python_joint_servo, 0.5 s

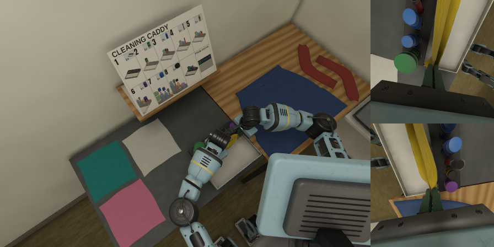R joints 98 44 -72 99 78 -98 -39, 523 -240 160, 0 -1 -100, 100 2 0, 4. L joints 106 -1 -81 71 78 -96 -19, 520 -58 160, 0 1 -100, -100 -1 0, 2. Torso joints 417. Base. Camera 369 233 1210, 32 -24 -92, -60 -80 0
right.servo_j([1.719, 0.763, -1.252, 1.724, 1.367, -1.712, -0.680])
right.gripper.move(0.004)
left.servo_j([1.846, -0.013, -1.415, 1.235, 1.355, -1.673, -0.333])
left.gripper.move(0.002)
torso.move(0.417)
base.move(0.000, 0.000, 0.000)

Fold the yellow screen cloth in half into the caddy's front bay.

right.servo_j([1.674, 0.763, -1.268, 1.712, 1.326, -1.667, -0.692])
right.gripper.move(0.001)
left.servo_j([1.805, -0.019, -1.436, 1.218, 1.321, -1.635, -0.341])
left.gripper.move(0.000)
